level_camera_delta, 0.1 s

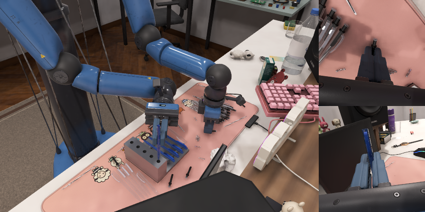R 2 463 419, -10 0 -100, -100 0 10, 9. L 180 609 600, 0 100 0, -19 0 -98, 4. Base. Camera 1375, 0 64 77, 100 -1 0

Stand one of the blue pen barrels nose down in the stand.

R500504500500500500491 L500500500500500500496 B500500500
